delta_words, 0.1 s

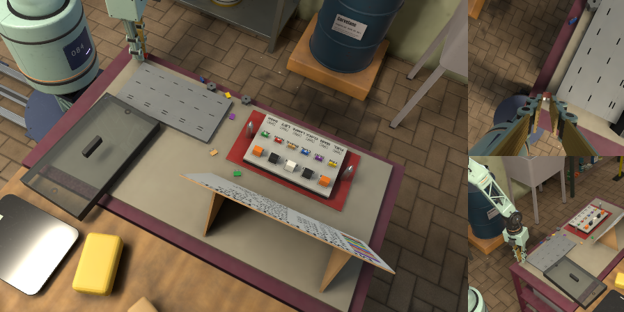R -215 890 852, 0 100 0, -14 0 -99, 18. Base. Camera 1800, 7 87 49, 100 -8 0

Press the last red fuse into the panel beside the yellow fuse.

R right 9 up 6 near 21 tipaway 0 close 4 B500500500
